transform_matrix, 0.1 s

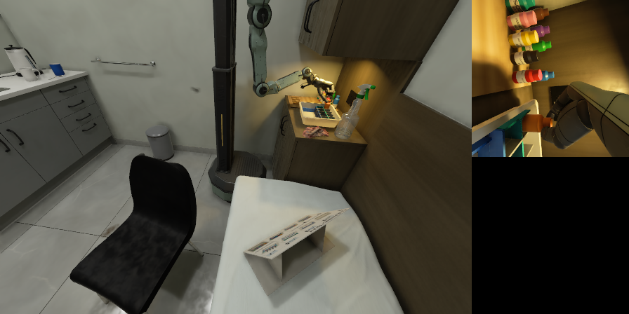R 642 88 932, 43 -57 -70, 87 47 15, 7, tips 19 38 149, 21 74 150, 8 54 76, -14 51 67. Base. Camera 164 -1278 1375, -11 78 -62, 99 17 3
matrix: -0.247 0.868 0.430 0.642 0.676 0.472 -0.566 0.088 -0.694 0.151 -0.704 0.932; gripper: 0.007; thumb: 0.019 0.038 0.149; index: 0.021 0.074 0.150; middle: 0.008 0.054 0.076; ring: -0.014 0.051 0.067
base: 0.000 0.000 0.000

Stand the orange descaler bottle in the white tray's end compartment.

matrix: -0.247 0.867 0.432 0.642 0.676 0.474 -0.564 0.088 -0.694 0.153 -0.704 0.926; gripper: 0.000; thumb: 0.020 0.053 0.144; index: 0.024 0.060 0.145; ring: -0.014 0.050 0.068
